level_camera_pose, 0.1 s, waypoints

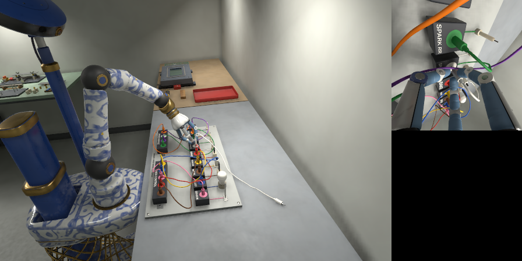R -54 623 939, 56 79 -25, 74 -61 -28, 14, tips 0 -23 146, 12 2 145, -10 -1 144. Base. Camera 702, -4 52 85, 100 7 0
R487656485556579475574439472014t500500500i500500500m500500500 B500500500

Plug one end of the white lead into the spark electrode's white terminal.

R487657485556579475574439472001i481495490m517501492 B500499500
